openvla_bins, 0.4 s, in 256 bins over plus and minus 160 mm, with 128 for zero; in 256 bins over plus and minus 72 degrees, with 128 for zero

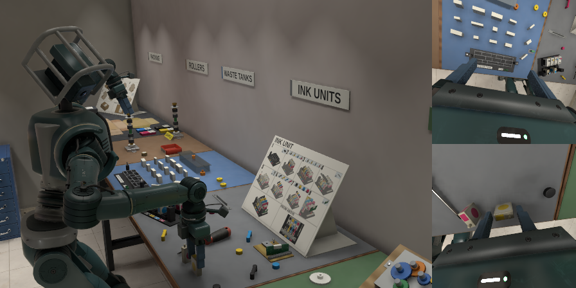R -56 323 1310, 3 96 27, 45 23 -86, 52. L -379 -141 2013, 40 89 23, 37 8 -93, 110. Base. Camera 703, -4 -96 -27

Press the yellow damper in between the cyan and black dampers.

128 131 129 128 128 128 57 128 128 128 128 128 128 255 128 128 128
